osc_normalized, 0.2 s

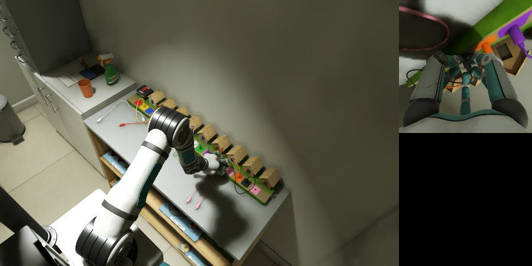R 701 56 56, 76 -18 -63, 63 -4 77, 26, tips 0 -22 146, 21 -7 147, 13 17 146, -11 17 145, -21 -7 146. Base. Camera 16 -319 1203, 51 39 -77, 66 -75 6

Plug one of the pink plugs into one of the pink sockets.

[-0.023, 0.000, 0.014, 0.000, 0.000, 0.000, 0.65, 0.000, 0.000, 0.000, 0.000, 0.000, 0.000, 0.000, 0.000, 0.000, -0.003, 0.002, 0.006, 0.000, 0.000, 0.000, 0.000, 0.000, 0.000]
